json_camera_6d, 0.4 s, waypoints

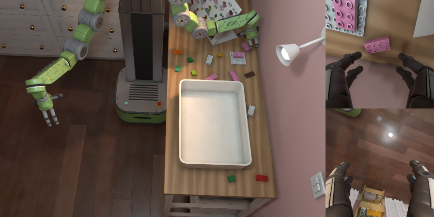R -586 18 1669, -2 48 88, 32 84 -45, 126, tips 18 -74 147, 18 74 147, -18 74 147, -18 -74 147. L 566 -435 2055, 22 34 91, -23 -89 39, 79, tips 18 48 147, 18 -47 147, -18 -47 147, -18 48 147. Base. Camera 1648, 3 -48 -88
{"right": {"position": [-0.586, 0.018, 1.669], "rotation": [0.947, -0.271, 0.174, 0.321, 0.835, -0.446], "gripper": 0.126, "thumb": [0.018, -0.074, 0.147], "index": [0.018, 0.074, 0.147], "middle": [-0.018, 0.074, 0.147], "ring": [-0.018, -0.074, 0.147]}, "left": {"position": [0.566, -0.435, 2.055], "rotation": [-0.946, 0.301, 0.120, -0.235, -0.892, 0.386], "gripper": 0.079, "thumb": [0.018, 0.048, 0.147], "index": [0.018, -0.047, 0.147], "middle": [-0.018, -0.047, 0.147], "ring": [-0.018, 0.048, 0.147]}, "base": [0.000, 0.000, 0.000]}

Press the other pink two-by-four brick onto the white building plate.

{"right": {"position": [-0.586, 0.018, 1.669], "rotation": [0.947, -0.272, 0.174, 0.321, 0.835, -0.446], "gripper": 0.126, "thumb": [0.018, -0.074, 0.147], "index": [0.018, 0.074, 0.147], "middle": [-0.018, 0.074, 0.147], "ring": [-0.018, -0.074, 0.147]}, "left": {"position": [0.566, -0.433, 2.061], "rotation": [-0.878, 0.477, -0.041, -0.449, -0.792, 0.413], "gripper": 0.079, "thumb": [0.018, 0.048, 0.147], "index": [0.018, -0.047, 0.147], "middle": [-0.018, -0.047, 0.147], "ring": [-0.018, 0.047, 0.147]}, "base": [0.000, 0.000, 0.000]}
